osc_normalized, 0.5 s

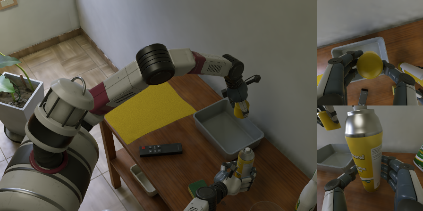R 698 312 100, 49 83 -28, 86 -51 -1, 50, tips 0 -36 145, 23 30 147, 0 32 147, -23 31 147. L 665 524 202, 27 13 -96, 43 -90 0, 49, tips 0 33 144, 23 -25 146, 0 -33 147, -23 -26 146. Camera 614 -594 1369, -16 67 -73, 98 21 -3

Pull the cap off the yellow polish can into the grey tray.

[0.000, -0.001, 0.000, 0.000, 0.000, 0.000, 0.44, 0.000, 0.000, 0.000, 0.000, 0.000, 0.000, 0.000, 0.000, 0.000, 0.000, 0.000, 0.000, -0.232, 0.146, -0.441, -0.002, 0.009, 0.055, 0.46, 0.000, 0.000, 0.000, 0.000, 0.000, 0.000, 0.000, 0.000, 0.000, 0.000, 0.000, 0.000]
